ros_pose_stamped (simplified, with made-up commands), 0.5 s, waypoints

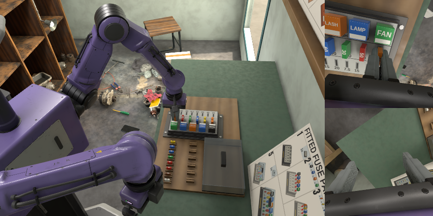R 488 1 293, 0 0 -100, 0 100 0, 94. L 314 492 70, 0 1 -100, -95 -32 0, 8. Base. Camera 701 -223 905, -39 61 -69, 88 47 -7
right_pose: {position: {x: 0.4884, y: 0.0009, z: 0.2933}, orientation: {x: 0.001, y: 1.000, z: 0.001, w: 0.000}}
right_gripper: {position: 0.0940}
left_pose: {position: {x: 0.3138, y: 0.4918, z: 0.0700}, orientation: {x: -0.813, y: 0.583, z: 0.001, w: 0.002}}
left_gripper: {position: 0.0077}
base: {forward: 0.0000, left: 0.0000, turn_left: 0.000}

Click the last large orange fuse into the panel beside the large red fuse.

right_pose: {position: {x: 0.4892, y: 0.0022, z: 0.2928}, orientation: {x: 0.001, y: 1.000, z: 0.000, w: 0.003}}
left_pose: {position: {x: 0.3132, y: 0.4924, z: 0.0552}, orientation: {x: -0.813, y: 0.583, z: 0.001, w: 0.000}}
left_gripper: {position: 0.0000}
base: {forward: 0.0011, left: 0.0000, turn_left: 0.000}
